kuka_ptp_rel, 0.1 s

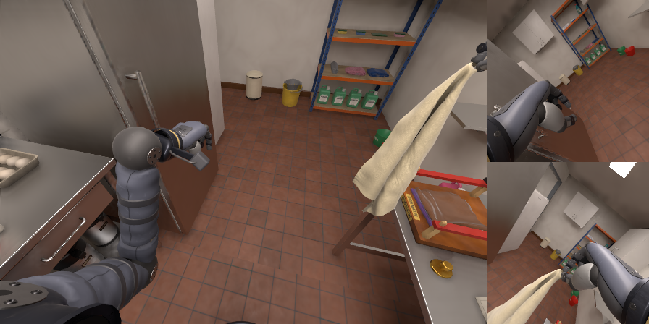R joints 70 39 -7 110 57 -99 14, 554 -276 581, 47 16 -87, 82 28 50, 0, tips 16 40 124, 17 55 125, 7 45 63, -10 43 56, -22 41 51. L joints 23 13 0 139 17 -102 7, 495 216 327, 36 -4 -93, -92 12 -36, 8, tips 15 -31 125, 15 -63 125, 7 -43 74, -10 -40 66, -21 -39 60. Torso joints 795. Base. Head 14 45. Camera 129 20 689, 69 17 -71, 24 -97 0

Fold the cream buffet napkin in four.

L: GRIP(7.7)
SET_base({forward 32.0, left 0.0, turn_left 0.00})
